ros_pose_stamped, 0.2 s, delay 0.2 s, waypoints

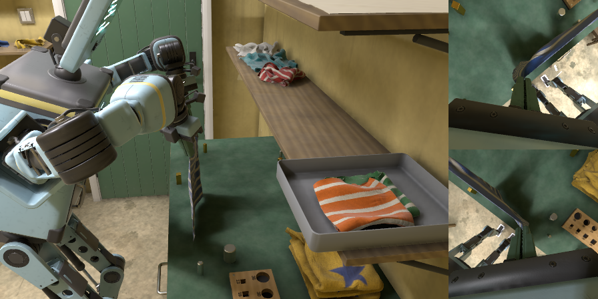R 412 -156 1131, 22 27 -94, 76 -64 0, 2. L 414 124 1128, 21 -27 -94, -78 -63 0, 2. Base. Camera 413 -1032 1600, 10 88 -47, 99 -11 0
right_pose: {position: {x: 0.4123, y: -0.1556, z: 1.1312}, orientation: {x: -0.892, y: -0.415, z: -0.161, w: 0.076}}
right_gripper: {position: 0.0015}
left_pose: {position: {x: 0.4137, y: 0.1240, z: 1.1282}, orientation: {x: 0.888, y: -0.426, z: 0.157, w: 0.075}}
left_gripper: {position: 0.0018}
base: {forward: 0.0000, left: 0.0000, turn_left: 0.000}

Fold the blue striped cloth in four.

right_pose: {position: {x: 0.4154, y: -0.1577, z: 1.1212}, orientation: {x: -0.892, y: -0.415, z: -0.161, w: 0.076}}
right_gripper: {position: 0.0008}
left_pose: {position: {x: 0.4181, y: 0.1288, z: 1.1175}, orientation: {x: 0.885, y: -0.433, z: 0.156, w: 0.077}}
base: {forward: 0.0003, left: -0.0009, turn_left: 0.000}
